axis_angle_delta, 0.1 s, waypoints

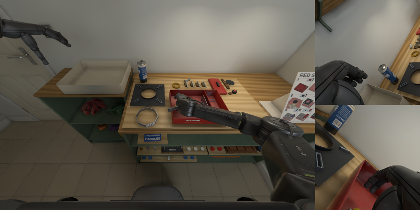R 592 -124 67, 34 2 -94, 94 0 34, 69, tips 14 -6 103, 20 76 105, 6 76 105, -8 34 55, -18 33 50. L 522 362 407, 26 -17 -95, -81 50 -31, 81, tips 13 10 103, 18 -89 104, 3 -90 105, -11 -90 102, -24 -88 86. Base. Head 0 48. Camera 131 2 562, 67 0 -74, 0 -100 0

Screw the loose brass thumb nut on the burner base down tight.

right position: 0.0 0.0 0.0; rotation: 0.07 0.01 1.00 0.1; gripper: 6.1; thumb: -0.1 0.9 0.1; index: 0.0 0.0 0.0; middle: 0.0 0.1 0.0; ring: 0.0 0.0 0.0; little: 0.0 0.0 -0.2
left position: 0.1 -0.1 0.0
base: 0.0 0.0 0.0
head: -0.7 0.0
